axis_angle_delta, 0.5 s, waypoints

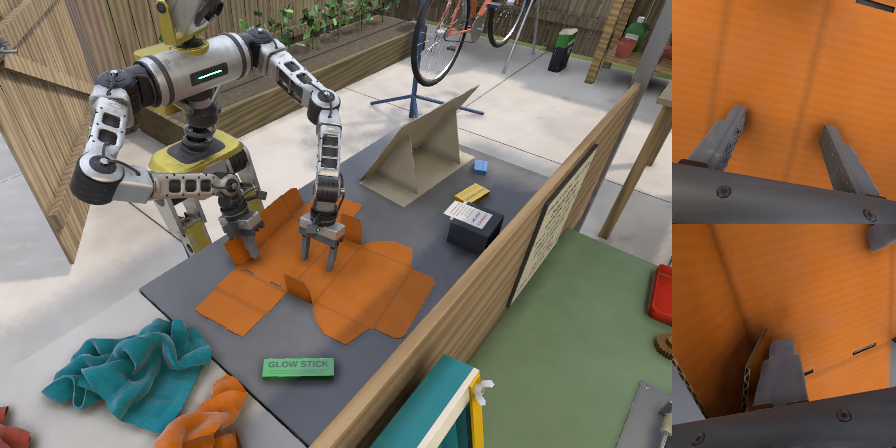R 389 -141 828, 32 6 -95, 93 16 33, 0. L 529 -45 817, 4 -24 -97, -99 -16 0, 69. Base. Camera 1126 -661 1659, -50 58 -64, 75 66 0

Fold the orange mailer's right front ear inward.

right position: 1.6 -6.5 7.2; rotation: 0.53 0.30 -0.80 0.1
left position: -2.3 1.8 4.6; rotation: 0.98 0.04 0.19 2.0; gripper: 6.2
base: 0.0 0.0 0.0
